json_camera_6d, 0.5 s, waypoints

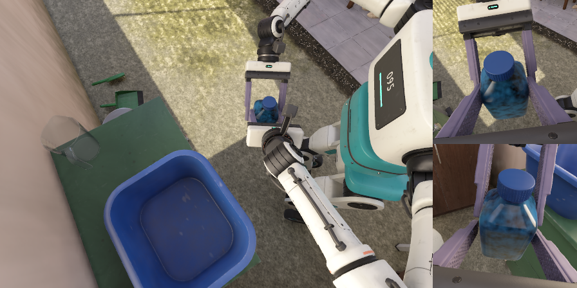R 148 -85 713, -4 97 23, -100 -5 3, 89. L 147 -87 675, 5 -47 88, 100 5 -3, 71. Camera 767, -1 -37 -93
{"right": {"position": [0.148, -0.085, 0.713], "rotation": [-0.043, 0.227, -0.973, -0.998, -0.048, 0.033], "gripper": 0.089}, "left": {"position": [0.147, -0.087, 0.675], "rotation": [0.031, -0.881, -0.471, 0.998, 0.052, -0.032], "gripper": 0.071}}

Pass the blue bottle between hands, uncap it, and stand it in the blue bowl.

{"right": {"position": [0.150, -0.114, 0.696], "rotation": [-0.050, 0.242, -0.969, -0.998, -0.045, 0.040], "gripper": 0.098}, "left": {"position": [0.147, -0.087, 0.675], "rotation": [0.031, -0.881, -0.472, 0.998, 0.051, -0.030], "gripper": 0.061}}
